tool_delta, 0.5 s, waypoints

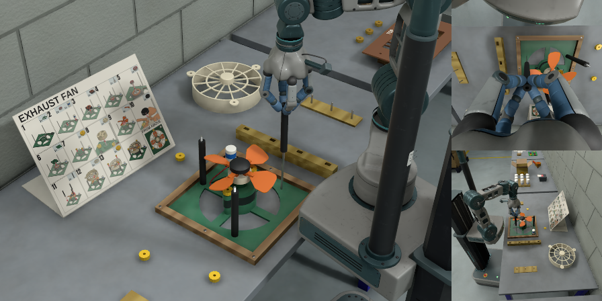R 137 954 1363, 0 100 0, -99 0 -14, 10, tips 0 -14 156, 15 0 157, 0 16 156, -14 0 157. Base. Camera 2024, 0 63 78, 100 0 0

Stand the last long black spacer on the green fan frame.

R501498595500500500490t500514492i474500484m501475484r526500483 B500500500
